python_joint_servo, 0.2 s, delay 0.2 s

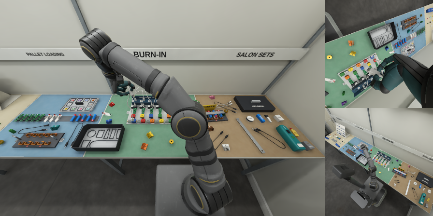R joints -23 32 54 48 -44 101 -46, 395 297 390, 39 -59 -70, 0 76 -64, 3, tips 16 27 91, 17 48 92, 5 38 53. Torso joints 548. Base. Head 0 48. Camera 18 160 699, 67 0 -74, 0 -100 0
arm.servo_j([-0.399, 0.556, 0.948, 0.840, -0.766, 1.770, -0.805])
arm.gripper.move(0.003)
arm.move_thumb(0.016, 0.027, 0.091)
arm.move_index(0.017, 0.048, 0.092)
arm.move_middle(0.005, 0.038, 0.053)
torso.move(0.548)
base.move(0.000, 0.000, 0.000)
head.move(0.000, 0.839)

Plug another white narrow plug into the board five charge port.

arm.gripper.move(0.000)
arm.move_thumb(0.017, 0.034, 0.088)
arm.move_index(0.017, 0.041, 0.088)
arm.move_middle(0.005, 0.038, 0.052)
